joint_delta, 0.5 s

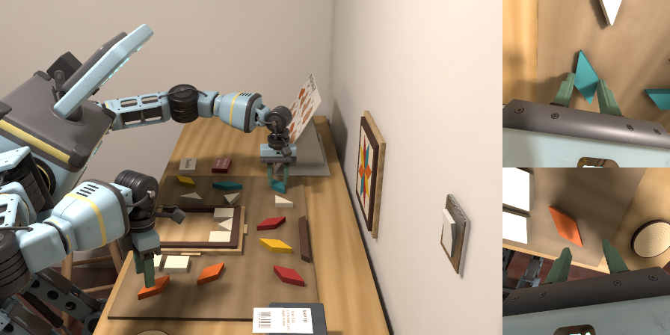R joints 138 80 -95 134 99 -95 26, 369 -343 899, 1 0 -100, 47 -88 0, 52. L joints 131 19 -112 43 -70 83 -68, 695 248 854, 0 0 -100, -100 -1 0, 38. Torso joints 320. Base. Camera 594 -1408 1600, 1 92 -39, 100 -1 -1

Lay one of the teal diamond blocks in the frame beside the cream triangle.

R499500500500499501500500 L557510481592526506610492 B500500500
